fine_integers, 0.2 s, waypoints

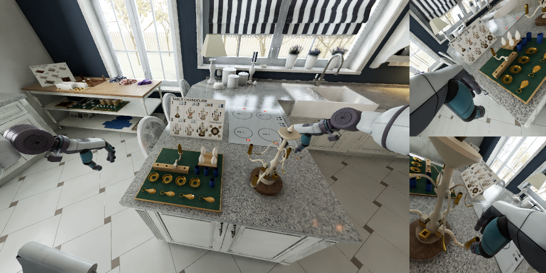R 730 -309 201, 3 1 -100, 62 78 2, 34, tips 21 31 153, 30 85 154, 6 85 154. L 427 559 202, 0 0 -100, -96 26 0, 34, tips 21 -31 153, 30 -85 155, 6 -85 155. Base. Head 13 40. Camera 128 18 697, 75 17 -64, 22 -98 0
73014,-30870,20068,10319,29412,244,3366,2086,3100,15350,2977,8466,15432,610,8546,15408,42666,55911,20247,19073,-24961,-91,3392,2110,-3080,15349,3019,-8504,15453,584,-8519,15465,0,0,0,2194,6902

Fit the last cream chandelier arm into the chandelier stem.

73692,-29260,22309,10287,29428,159,3365,2093,3111,15352,2974,8408,15433,563,8607,15377,42665,55942,20203,19072,-24957,-94,3527,2132,-3027,15257,3014,-8449,15458,594,-8568,15472,8,-15,-3,2170,6897
